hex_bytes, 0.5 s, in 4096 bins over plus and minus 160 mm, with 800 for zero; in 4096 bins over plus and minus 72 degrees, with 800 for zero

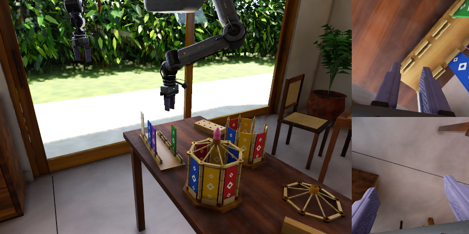R -556 182 1365, 0 100 0, 84 0 -54, 94. L -30 397 1108, 0 100 0, -62 0 -79, 29. Base. Camera 600, 0 38 93, 100 -1 0

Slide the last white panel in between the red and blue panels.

800800800800800800000308A7D88D804800A4CAFC800800800
